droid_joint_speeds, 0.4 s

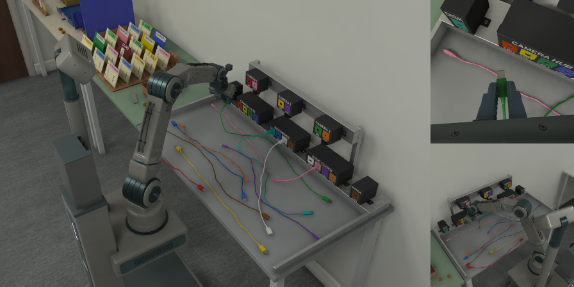R joints -25 23 1 92 1 37 -5, 618 277 131, 42 23 -88, 50 -86 1, 13. Torso joints 331. Base. Camera -366 -1210 1279, 41 67 -62, 84 -54 -2

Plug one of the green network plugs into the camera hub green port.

[-0.27, 0.05, -0.38, 0.04, -0.24, -0.04, 0.79, 1.00, 0.000, 0.000, 0.000, 0.000]
